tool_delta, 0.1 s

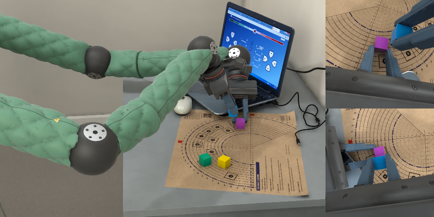R 200 721 1367, 46 89 -1, -3 0 -100, 24. L 224 769 1388, -3 66 -75, -100 0 3, 24. Camera 788, -1 47 89, 100 2 0

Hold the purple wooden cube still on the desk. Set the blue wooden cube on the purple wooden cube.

R510500508500500500494 L500500500500500500496
